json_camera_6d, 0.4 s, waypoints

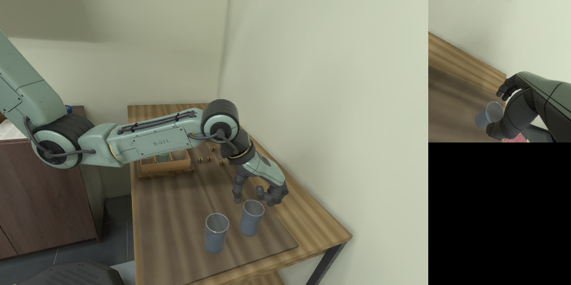R 109 149 561, -11 86 50, 99 4 15, 68, tips 20 13 149, 31 100 150, 8 100 150, -13 48 80. Base. Camera 1331, 10 -86 -50
{"arm": {"position": [0.109, 0.149, 0.561], "rotation": [-0.108, -0.513, 0.852, 0.989, 0.036, 0.147], "gripper": 0.068, "thumb": [0.020, 0.013, 0.149], "index": [0.031, 0.100, 0.150], "middle": [0.008, 0.100, 0.150], "ring": [-0.013, 0.048, 0.080]}, "base": [0.000, 0.000, 0.000]}

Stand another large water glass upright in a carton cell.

{"arm": {"position": [0.111, 0.158, 0.561], "rotation": [-0.094, -0.506, 0.857, 0.990, 0.043, 0.134], "gripper": 0.069, "thumb": [0.020, 0.013, 0.149], "index": [0.031, 0.100, 0.150], "middle": [0.008, 0.099, 0.150], "ring": [-0.013, 0.048, 0.080]}, "base": [0.000, 0.000, 0.000]}
